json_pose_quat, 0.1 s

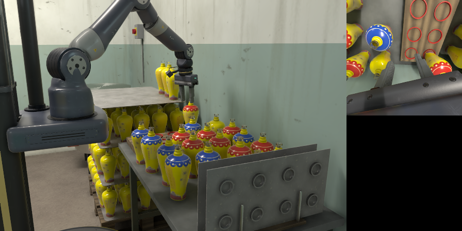R 587 222 247, 10 4 -99, -38 92 0, 47. Base. Camera 25 -1059 504, 35 91 -23, 93 -36 -1
{"arm": {"position": [0.587, 0.222, 0.247], "rotation": [0.052, -0.196, 0.979, 0.012], "gripper": 0.047}, "base": [0.000, 0.000, 0.000]}

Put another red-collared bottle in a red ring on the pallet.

{"arm": {"position": [0.561, 0.177, 0.243], "rotation": [0.031, -0.166, 0.986, 0.003]}}
